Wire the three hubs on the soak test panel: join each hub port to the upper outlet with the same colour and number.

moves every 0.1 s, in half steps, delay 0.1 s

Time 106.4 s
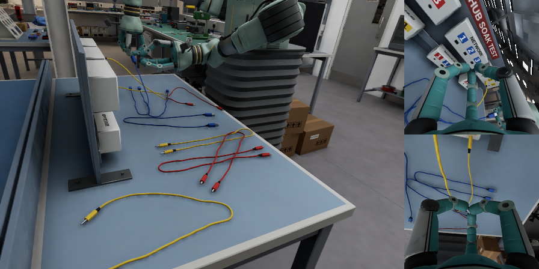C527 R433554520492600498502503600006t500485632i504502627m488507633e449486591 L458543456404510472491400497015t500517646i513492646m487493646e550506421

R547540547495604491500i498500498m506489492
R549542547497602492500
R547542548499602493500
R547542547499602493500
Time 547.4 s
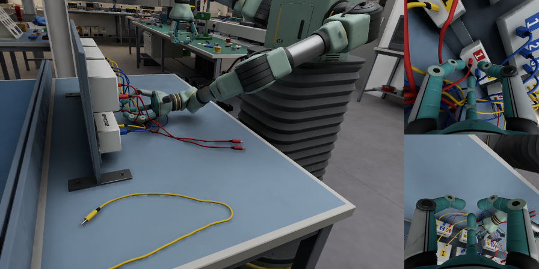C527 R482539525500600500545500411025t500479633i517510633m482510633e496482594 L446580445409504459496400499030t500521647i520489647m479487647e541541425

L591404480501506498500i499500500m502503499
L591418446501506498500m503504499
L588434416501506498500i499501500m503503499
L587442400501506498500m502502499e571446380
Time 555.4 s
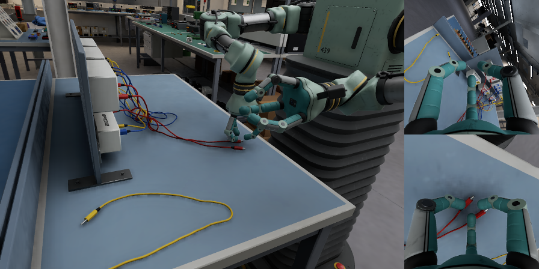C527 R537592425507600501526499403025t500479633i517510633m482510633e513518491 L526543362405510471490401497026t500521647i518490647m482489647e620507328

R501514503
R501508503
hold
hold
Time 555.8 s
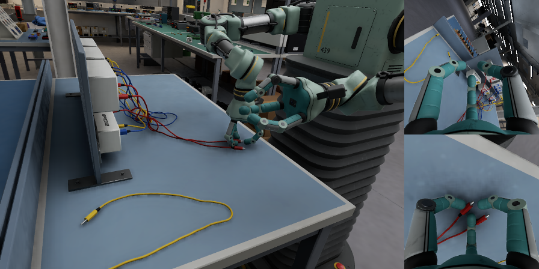C527 R537596425507600501526499403025t500479633i517510633m482510633e513521491 L526543362405510471490401497026t500521647i518490647m482489647e620507328

hold
R501498503t500504500i496498500m504498500
R501500503m505498500
Rt500504500i496497500m505498500
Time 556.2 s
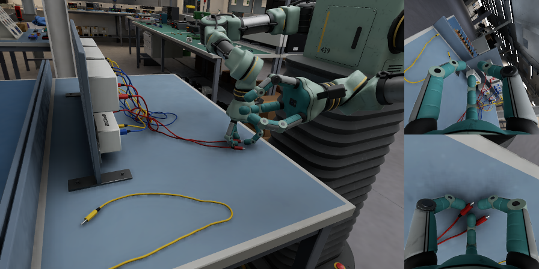C527 R537596425507600501526499403024t500480632i517510633m482510633e513521491 L526543362405510471490401497026t500521647i518490647m482489647e620507328

Rt500504500i496497500m505497500
Rt500504500i496497500m505497500
Rt500501500i498499500m505497500
Rt500501499i498499498m502499498
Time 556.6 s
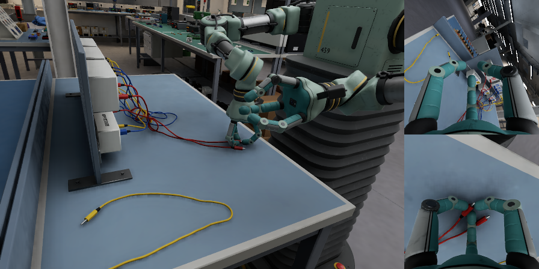C527 R537596425507600501526499403013t500485633i512507633m488507633e513521491 L526543362405510471490401497026t500521647i518490647m482489647e620507328

Rt500504497i495497496m505496495
Rt500507495i491495493m508494492
Rt500508495i492495494m509494493
Rt500508495i493494495m508494494
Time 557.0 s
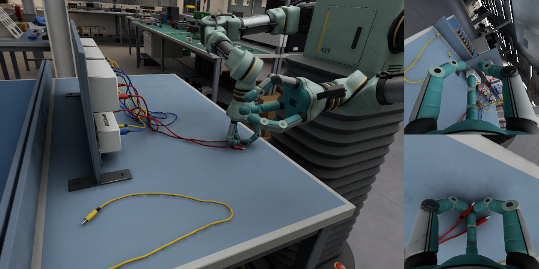C527 R537597425507600501526499403008t500485632i509506631m491506631e513521491 L526543362405510471490401497026t500521647i518490647m482489647e620507328

Ri495494496
Rm506493495
Ri495493496
R501492503
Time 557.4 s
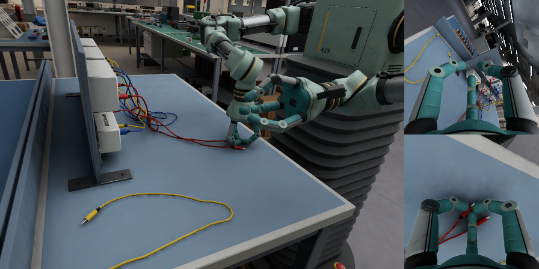C527 R537597425507600501526499403006t500486631i508506631m492506631e513521491 L526543362405510471490401497026t500521647i518490647m482489647e620507328

R501484503
R501462503
R501436503
R499402502i496492495m505492494
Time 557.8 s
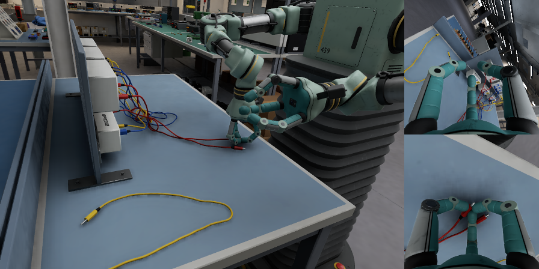C527 R537594425507600501526499403006t500486631i507506631m492506631e513520491 L526543362405510471490401497026t500521647i518490647m482489647e620507328

R499380502
R487376501500492500500
R474388500499478502500
R466416498496450505500
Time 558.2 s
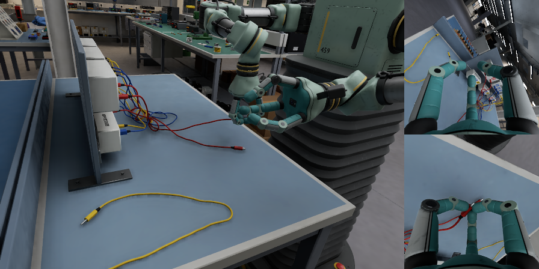C527 R536576425507600500526499404006t500486632i507506631m492506631e512507492 L526543362405510471490401497026t500521647i518490647m482489647e620507328

R466442498493424506500 L501498503
R468464499494406508500i497492496
R465472500496400509500
R461476500497398512500
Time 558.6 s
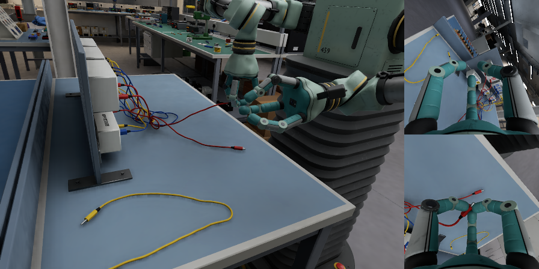C527 R530564425504600499561497421006t500485632i507506631m492506631e512496493 L526543362405510471490401497026t500521647i518490647m482489647e620507328

R457478499498398510500
R452480499498398510500
R452482499500398511500
R452482499501398513500
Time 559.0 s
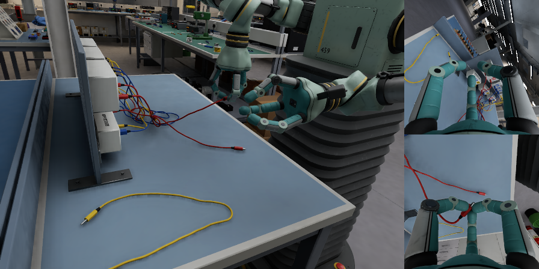C527 R522560424498600498596501471006t500485632i507505631m492505631e513489494 L526543362405510471490401497026t500521647i518490647m482489647e620507328

R453482497503398514500i498492496m504492494
R453480497503400512500
R453480497505400513500 L502496505
R452480499507400514500 L497496518
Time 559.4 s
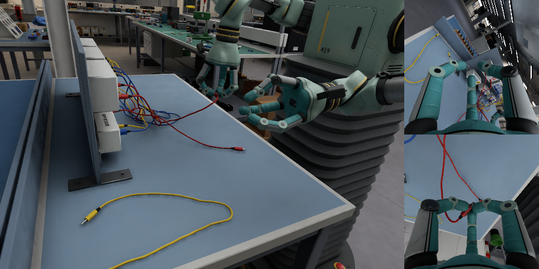C527 R514558423492600496595509532006t500485632i508505631m492505631e514484494 L526543362405510471490401497026t500521647i518490647m482489647e620507328

R452482499509398515500 L492498540
R452482499509398515500 L480498572
R452482499512398514500 L472498601e400536546
R452480499513400514500 L466498625e378546565
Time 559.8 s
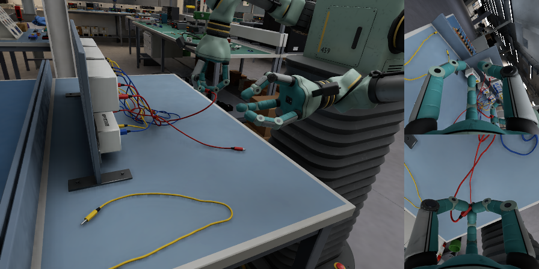C527 R505555422487599495558512580006t500485632i508505631m492505631e515481494 L524543367405510471490401497026t500521647i518490647m482489647e615509330

R452480499515402515500 L464498635e377558578
R455482498513406514500t500509495i499492497m503491495 L465500637499498502500e380568592
R460482498513412514500 L464498635
R466486498512424514500 L465498631
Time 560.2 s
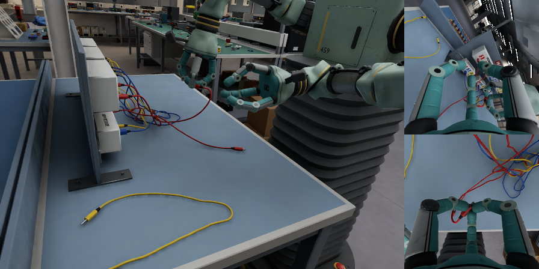C527 R496552421482598493502507600006t500485632i508505631m492505632e516477494 L517543389405510471490401497026t500521647i518490647m482489647e594519342

R474488500510440511500 L469496622
R482490501508458508500 L475498604
R489492500505474504500 L479498585e451526573
R496494500503486503500 L486498557
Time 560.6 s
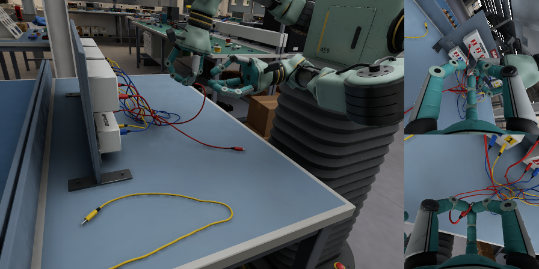C527 R490550421478597492462499593006t500485632i508505631m492505632e516476493 L511543411405510470491400497026t500521647i518490647m482489647e579531360

L492496538
hold
L501498507
hold
